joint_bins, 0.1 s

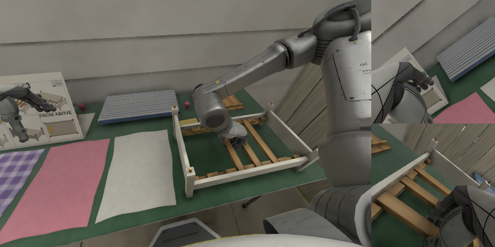R joints 101 57 -105 129 -90 98 -3, 400 -247 70, 0 0 -100, 1 -100 0, 19, tips 15 31 134, 25 66 136, 7 67 135, -11 66 131. L joints 41 97 -18 121 -95 76 -138, 492 354 232, 0 0 -100, -100 0 0, 104, tips 9 10 133, 25 -112 135, 6 -113 135, -11 -113 131. Torso joints 569. Base. Head -12 46. Camera 133 -15 508, 68 -14 -72, -21 -98 0

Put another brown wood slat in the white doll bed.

128 128 128 128 128 128 128 45 126 112 133 129 137 131 128 131 130 128 132 128 128 128 128 128 128 128 128 255 128 128 128 128 128 128 128 128 128 128 128 128 128 128 128 128 128 128
